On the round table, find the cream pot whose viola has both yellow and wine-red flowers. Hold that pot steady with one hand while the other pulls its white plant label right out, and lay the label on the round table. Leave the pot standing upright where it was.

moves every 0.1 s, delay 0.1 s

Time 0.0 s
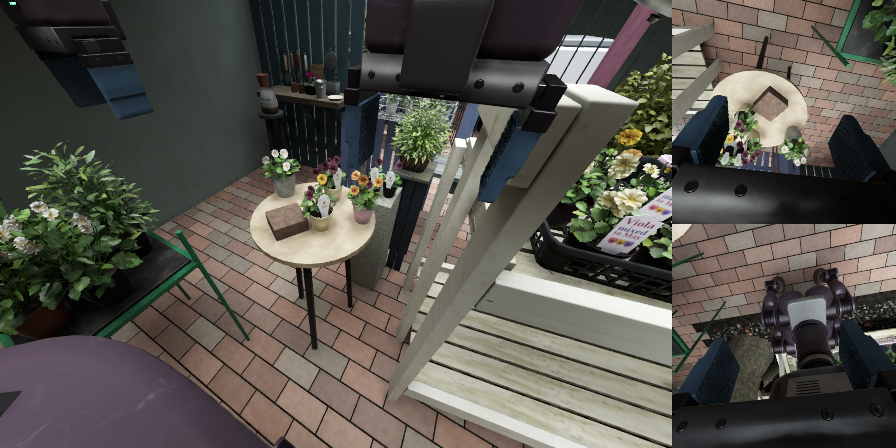C542 R515525294500600500588500453094e598499275 L426522330499600500412499548094e357504286

hold
R500500501 L500501500500499499500
R500499503501499500500e500493497 L501502500499496497500
R499498506502498500500e500489496 L501504500497493494500e497508498
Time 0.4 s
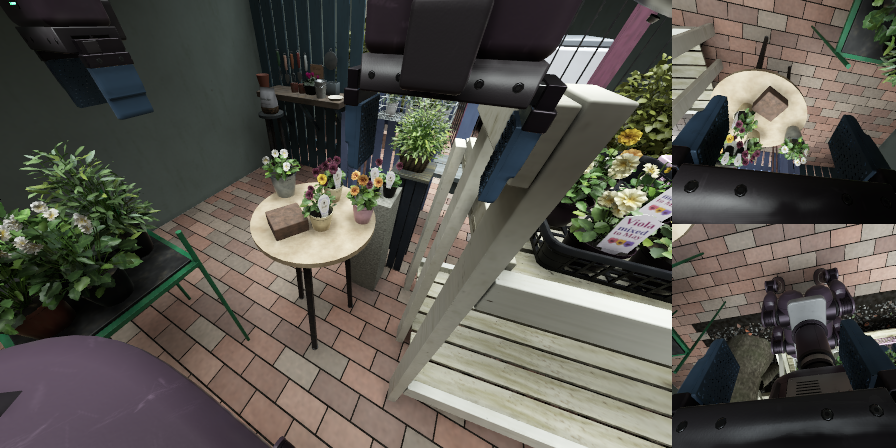C542 R515525294500600500588500453094e598499276 L426522330500600500412500548094e357504286

R498496508503497500500e499487496 L502505500496491492500e496510497
R497497512503497500500e497492499 L503509501495488489500
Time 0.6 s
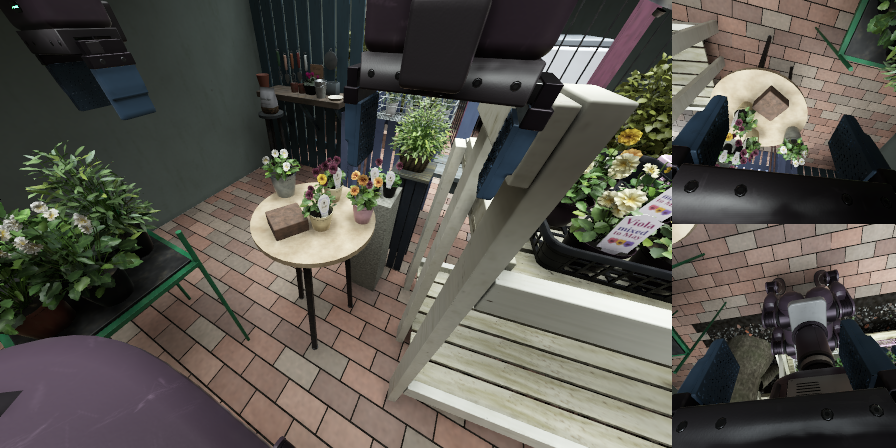C542 R515524295500600501589501454094e598496275 L427523330505600497410505542094e356506285

R497495515504496500500e495495501 L504511502495485487500
R497494517504495501500e495498502 L504513501495484485500e491512485
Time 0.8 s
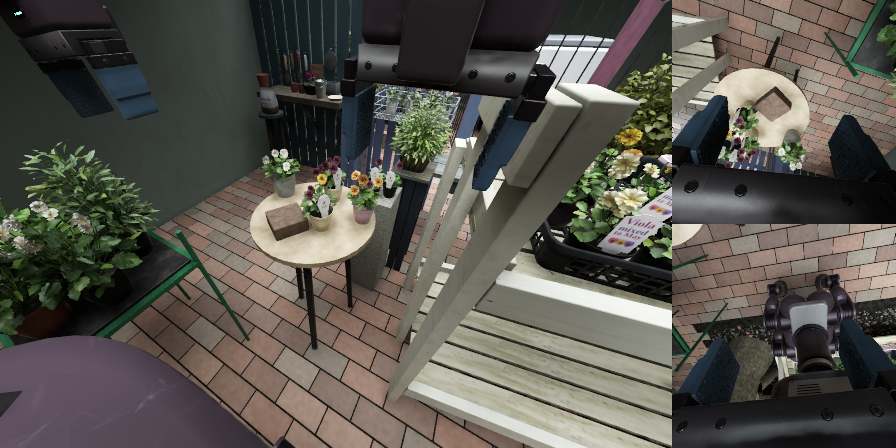C542 R515524297500600503590501456094e597495274 L427524330510599496408511537094e355507284

R497493517505495501500 L504515501494484484500e491518487
R497494519505495501500 L505518502494483484500e492517486
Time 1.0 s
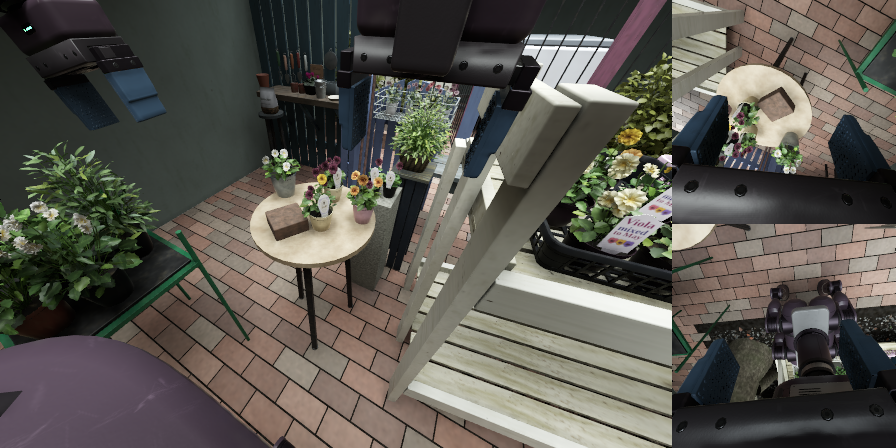C542 R514522301499600506591504460094e596494275 L428527331524597494406524523094e353511280

R497494519505495500497 L505519503494483484500e492514483
R497493518505495500500 L504518503495483485500
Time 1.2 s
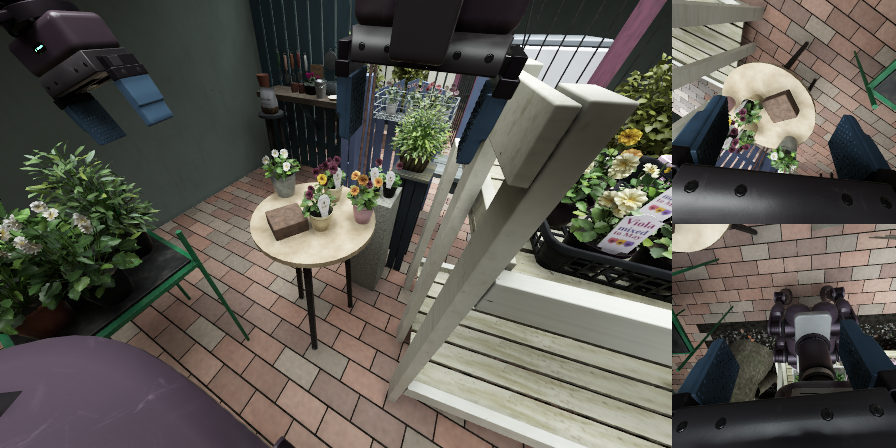C542 R513521304498600509592505462094e596494275 L429530331532594493406533513094e352512278

R497493517504495500500 L504519503494483485500
R498494518504495501500 L505520504494483484500
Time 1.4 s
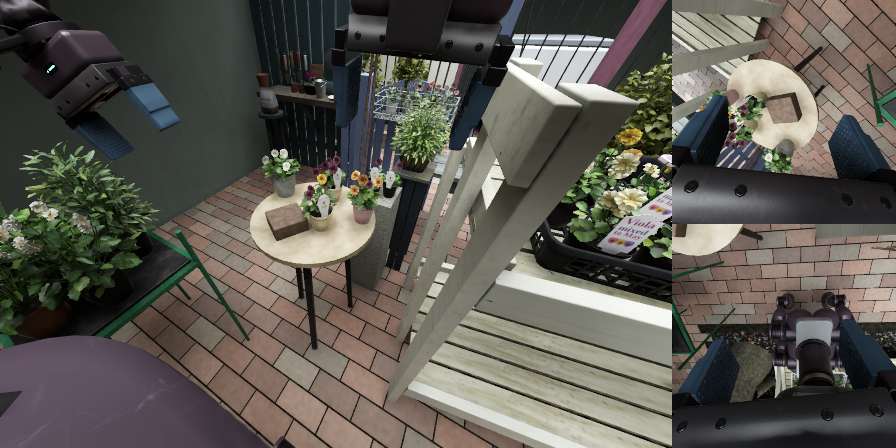C542 R513520308498599513594507467094e594494276 L430535332545589494411545498094e350516273

R498494518504495501490 L505521505495483484500
R498493517505495501500 L505520505495483484500
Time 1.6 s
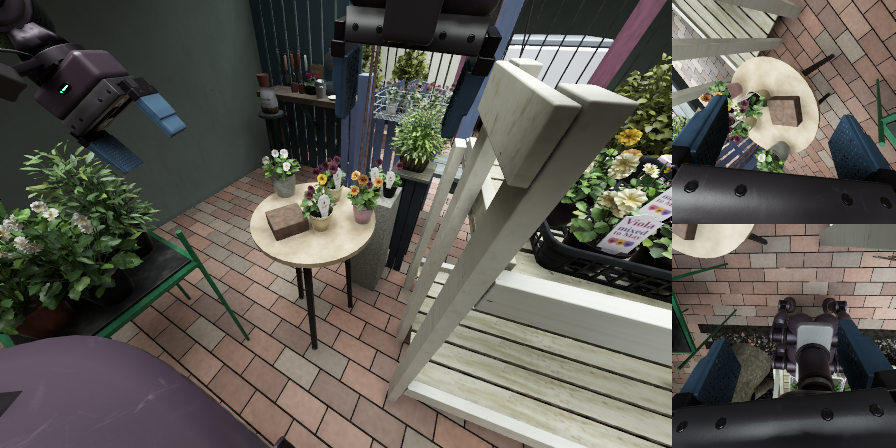C542 R512519312496599515595508470085e593494277 L431539332555583496417554485094e348518269

R498493516505495500496 L505520505495483485500
R499494516505495500500 L505521505495484485500e495512482
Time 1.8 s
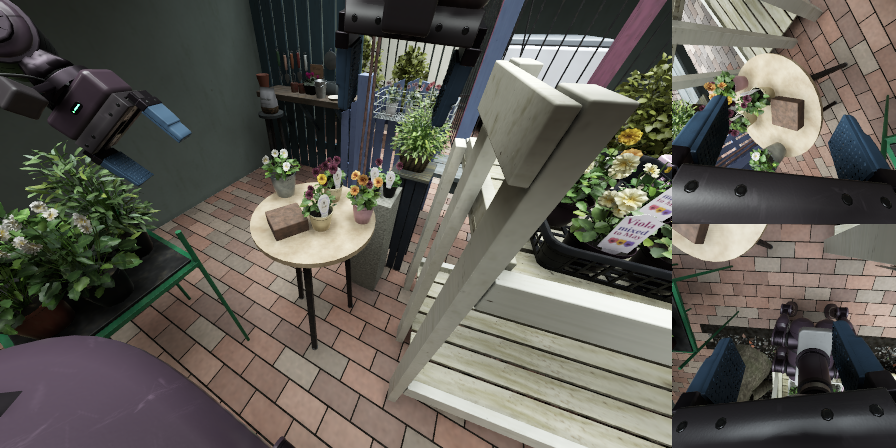C542 R512517314496598517596509473082e592494277 L432542333562579500424560477094e348520267

R499494516504495501496 L505522505495484484500e496511482
R499493515504495501500 L505522506495483484500
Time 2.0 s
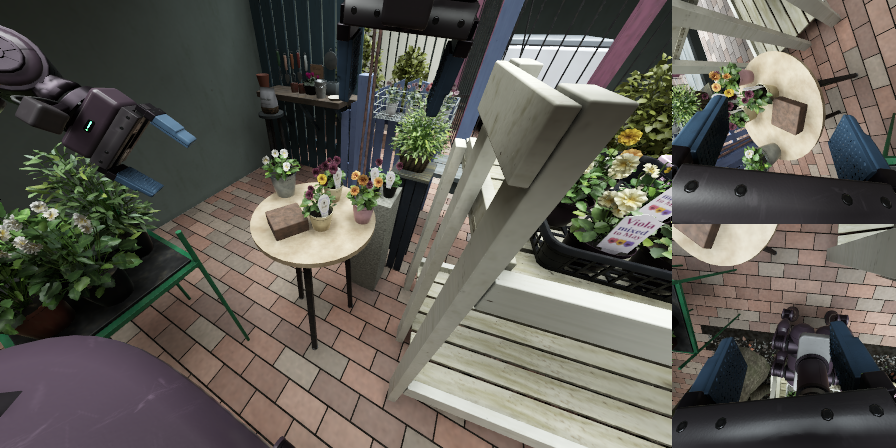C542 R512516318495598521597510477074e592494277 L433547334571570506436568464094e347523262

R499494515504495501495 L505521506495483485500
R499494515504495500500 L505521507495483485500
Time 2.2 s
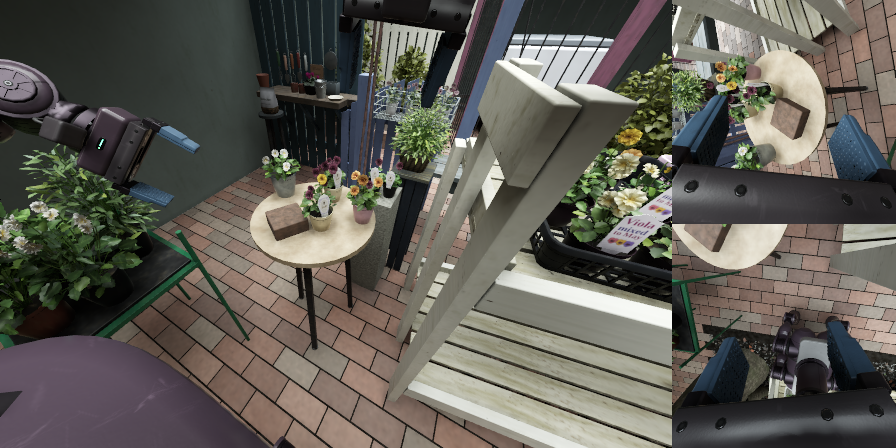C542 R511515321493597523597511480074e591494278 L434551335576564511446572457094e346525261

R499494515504495500496 L505522507495483485500
R499493514504494501500 L506522507496483485500
